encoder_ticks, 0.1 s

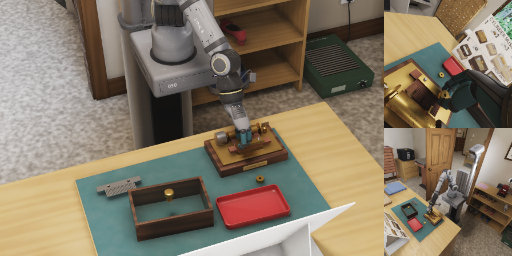R joints 26 27 34 111 -48 22 44, 519 40 92, -13 0 -99, 99 -2 -13, 15, tips 13 26 104, 20 54 105, 6 54 105. Torso joints 557. Base. Camera 1693 -472 1221, -73 23 -65, 33 94 -3
2340,2355,2438,3315,1504,2298,2547,15,13,26,104,20,54,105,6,54,105,557,0,0,2048

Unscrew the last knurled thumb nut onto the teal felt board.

2583,2488,2683,3278,1570,2332,2107,0,13,41,99,19,46,103,5,45,102,557,0,0,2048
